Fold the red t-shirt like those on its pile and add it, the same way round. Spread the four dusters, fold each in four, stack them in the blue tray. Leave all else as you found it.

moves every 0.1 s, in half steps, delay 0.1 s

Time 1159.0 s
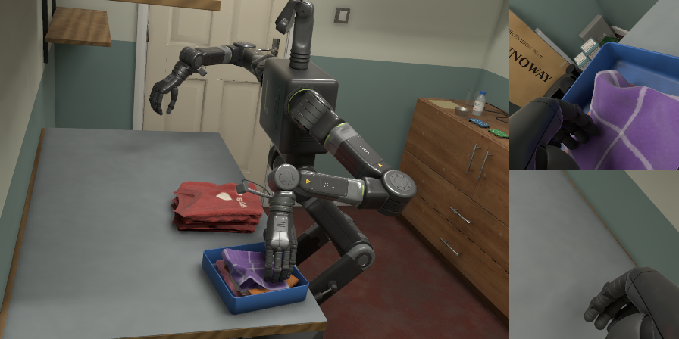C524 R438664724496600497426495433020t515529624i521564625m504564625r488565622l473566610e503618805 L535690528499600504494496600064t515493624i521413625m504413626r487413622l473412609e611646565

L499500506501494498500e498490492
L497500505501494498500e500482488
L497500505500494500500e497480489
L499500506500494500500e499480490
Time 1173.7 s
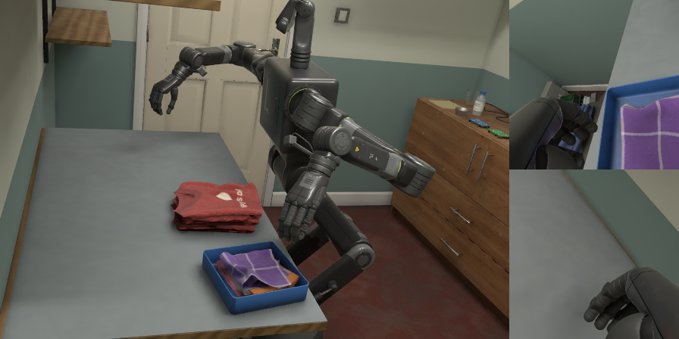C524 R438664724497600497426495433020t515529624i521564625m504564625r488565622l473566610e503618805 L545658525502600502554497584071t515497625i521411625m504411626r487410622l473408608e624636575

L492500505502520501500t500490500i500505500m500505500r500505500l500507501
L491500504502524501500t500497500i500504500m500505500r500505500l500504500
L491500504502526501500t500497500
L491502504502528501500e497510501
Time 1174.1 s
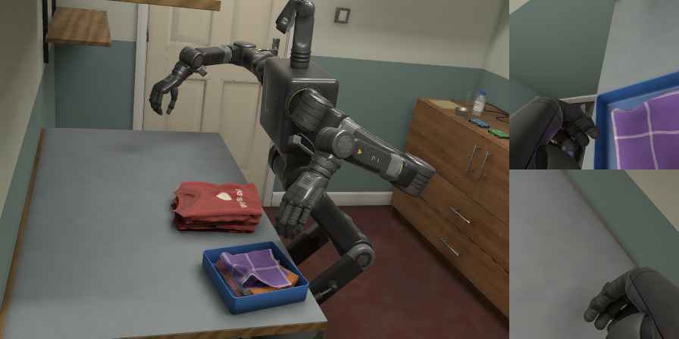C524 R438664724497600497426495433020t515529624i521564625m504564625r488565622l473566610e503618805 L544658526502600503565497576056t515489625i521418625m504418626r487417622l473417609e624636576

L491502504502528501500t500489499i500506500m500503499
L490504506502530501500t500499500i500501500m500501500
L490504506502532501500m500499500
L491506507503534502500m500499500
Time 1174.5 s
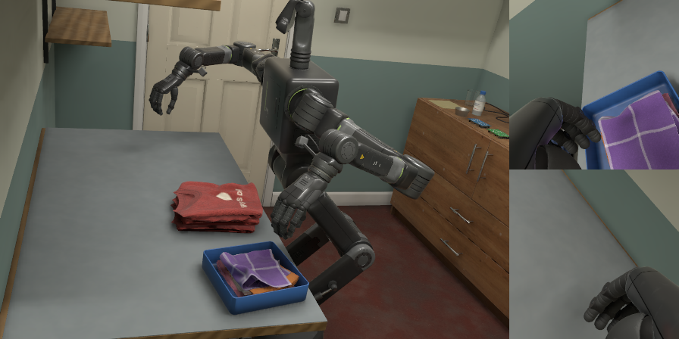C524 R438664724497600497426495433020t515529624i521564625m504564625r488565622l473566610e503618805 L542659527502600504581496558049t515485625i521421625m504420625r487419622l473417609e624637575

L491506507503534502500e492506493
L491508507503536499500i500499500e492506490
L490508506503536499500e492510490
L490510506503538502500
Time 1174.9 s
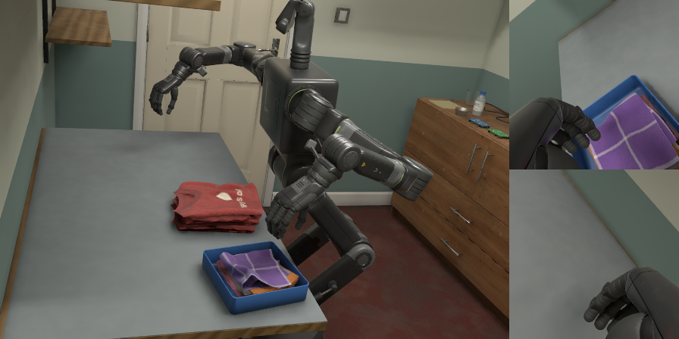C524 R438664724497600497426495433020t515529624i521564625m504564625r488565622l473566610e503618805 L541660529502600505592496539052t515487625i521420625m504420625r487419622l473417609e622638574

L491512507503538502500
L493512508502538501500
L493512508502538501500
L491514507502538501500
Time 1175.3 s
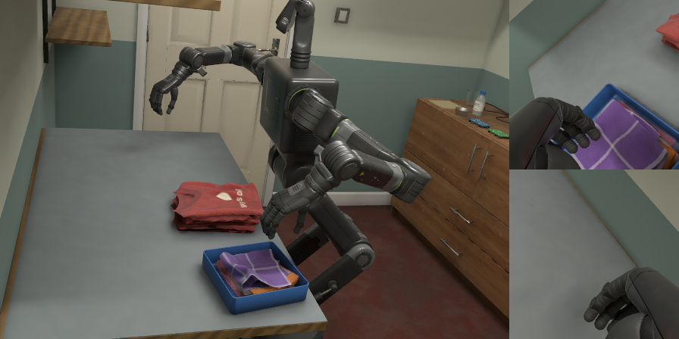C524 R438664724497600497426495433020t515529624i521564625m504564625r488565622l473566610e503618805 L540663530503600506599497513052t515487625i521420625m504420625r487419622l473417609e620639571

L492516505503538502500e482504480
L492516505503538502500e482504480
L494516506503536499500e484506484
L496516507503536499500
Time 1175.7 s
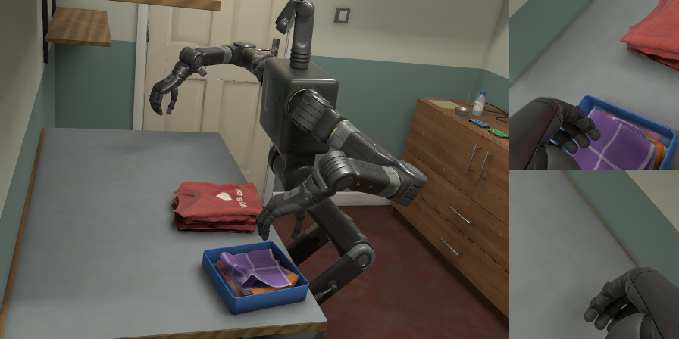C524 R438664724496600497426495433020t515529624i521564625m504564625r488565622l473566610e503618805 L538667531504600507598498483052t515487625i521420625m504420625r487419622l473417609e616639567

L496518507502536501500
L494518506502538501500
L494516506502536501500
L494518506504534500500
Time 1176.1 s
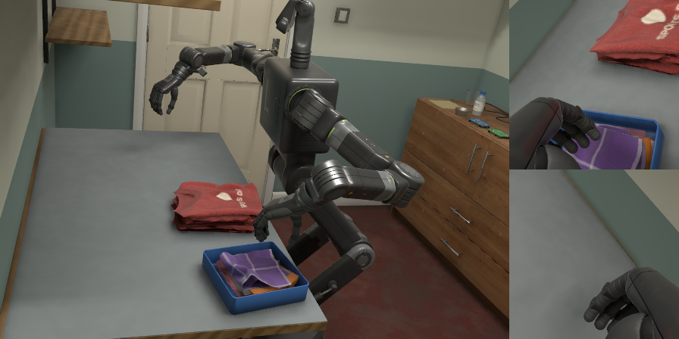C524 R438664724496600497426495433020t515529624i521564625m504564625r488565622l473566610e503618805 L538670533505600508591499458052t515487625i521420625m504420625r487419622l473417609e613638563

L495518504504532500500
L495518504502530501500
L499520506500530500500e487500487
L500522507500528500500e487504490
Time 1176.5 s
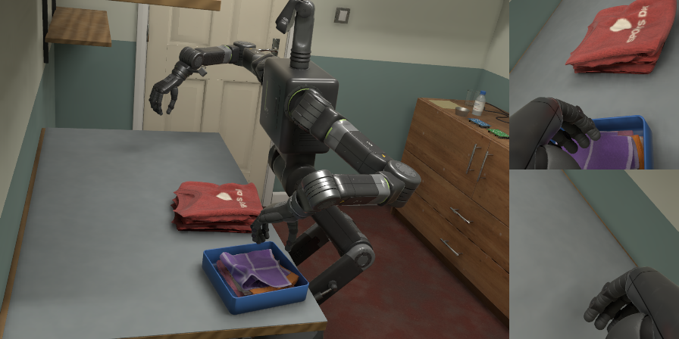C524 R438664724497600497426495433020t515529624i521564625m504564625r488565622l473566610e503618805 L538675534506599508579500439052t515487625i521420625m504420625r487419622l473417609e610637560

L504524509500526500500
L507526509500524500500
L507528509500524500500
L505522508500520500500
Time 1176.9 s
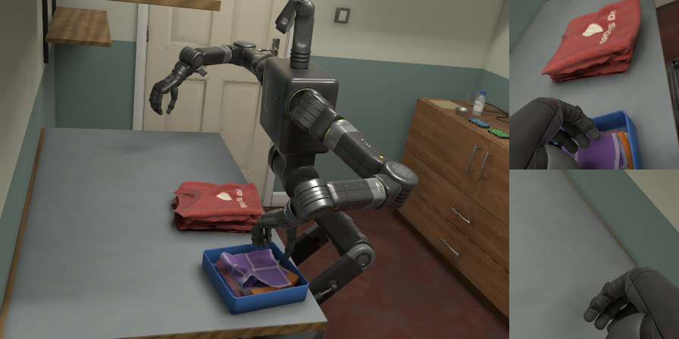C524 R438664724496600497426495433020t515529624i521564625m504564625r488565622l473566610e503618805 L539680535507599507567500426052t515487625i521420625m504420625r487419622l473417609e608637558

L502512504500512500500
L501504503
hold
hold
hold
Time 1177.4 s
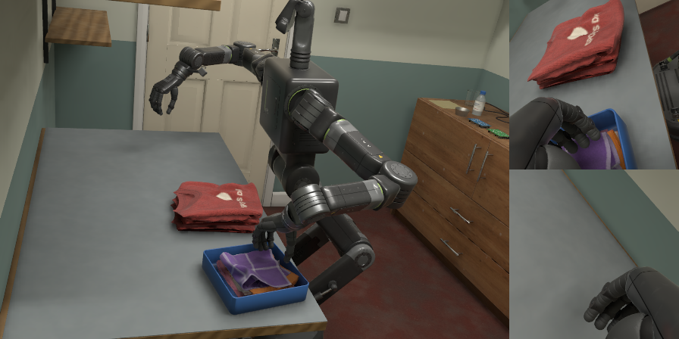C524 R438664724496600497426495433020t515529624i521564625m504564625r488565622l473566610e503618805 L540682536508599507563500422052t515487625i521420625m504420625r487419622l473417609e608637558

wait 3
L497498501
hold
hold
L497500501
L497504501
L498508499
L498510499499498497500
L500510500
